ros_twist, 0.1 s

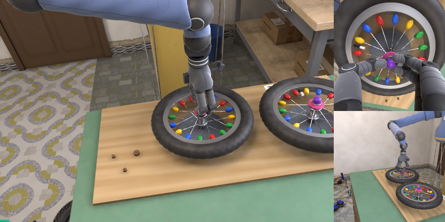R 642 -111 118, 0 0 -100, 100 9 0, 10, tips 0 -17 158, 15 15 160, -15 15 160. Camera 1359 -313 789, -74 9 -67, 22 97 -11

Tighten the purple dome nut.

twist: {linear: {x: 0.000, y: 0.000, z: 0.000}, angular: {x: 0.01, y: 0.00, z: 0.94}}
gripper: {position: 0.012}
thumb: {thumb_x: 0.000, thumb_y: -0.017, thumb_z: 0.001}
index: {index_x: 0.000, index_y: 0.021, index_z: 0.001}
middle: {middle_x: 0.000, middle_y: 0.020, middle_z: 0.001}
